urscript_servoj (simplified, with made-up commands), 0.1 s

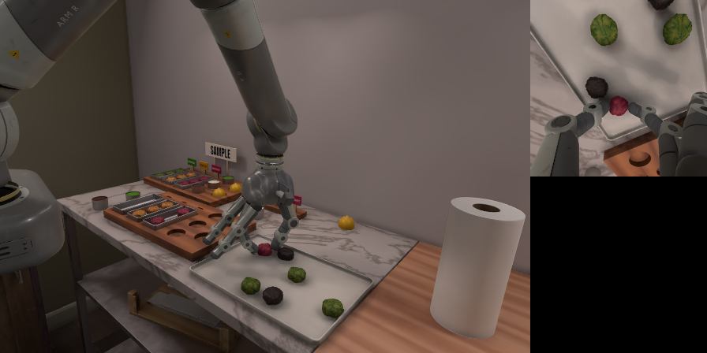R joints 47 43 44 113 -56 51 -152, 541 -98 32, -2 1 -100, -94 33 3, 30, tips 0 -28 176, 30 119 162, 0 26 177, -30 122 159. Torso joints 693. Base. Camera 85 -621 392, 63 73 -28, 76 -65 3
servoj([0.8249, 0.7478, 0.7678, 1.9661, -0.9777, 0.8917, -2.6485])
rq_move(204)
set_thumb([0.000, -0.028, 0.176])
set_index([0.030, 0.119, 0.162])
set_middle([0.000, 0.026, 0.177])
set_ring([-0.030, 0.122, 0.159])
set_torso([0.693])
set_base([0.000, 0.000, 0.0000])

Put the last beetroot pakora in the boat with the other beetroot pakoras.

servoj([0.8270, 0.7444, 0.7706, 1.9663, -0.9754, 0.8946, -2.6518])
rq_move(230)
set_thumb([0.000, -0.020, 0.174])
set_index([0.030, 0.111, 0.168])
set_middle([0.000, 0.016, 0.175])
set_ring([-0.030, 0.114, 0.165])
